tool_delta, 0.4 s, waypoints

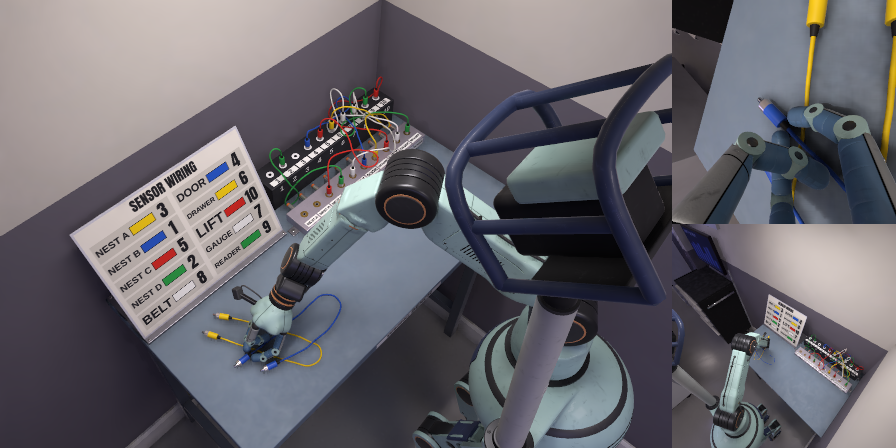R -186 1225 554, -48 76 -43, 57 65 51, 23, tips 0 29 102, 14 4 145, -14 4 145. Base. Camera 1240, 0 80 60, 100 0 0

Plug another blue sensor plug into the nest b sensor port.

R498502505499499500517t500500500i502518504m497520504 B501500501
